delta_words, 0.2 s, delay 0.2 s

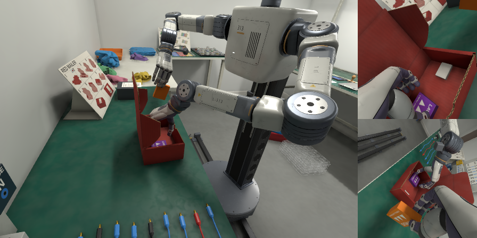R -67 313 830, -35 94 -5, 27 5 -96, 13, tips 16 33 124, 21 61 126, 4 61 126, -13 55 122, -28 57 109. L -46 424 594, 0 100 0, 97 0 -24, 55, tips 15 -12 124, 21 -81 125, 4 -82 125, -13 -82 121, -27 -83 109. Base. Camera 496, 3 52 85, 100 -6 0

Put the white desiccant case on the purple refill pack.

R left 24 down 3 away 44 tipaway 0 close 13t502520493i499487496m501492497r500500500l500500500 L left 18 down 6 away 44 ccw 17 close 1t500500500i500500500m500500500r500500500l500500500 B500500500
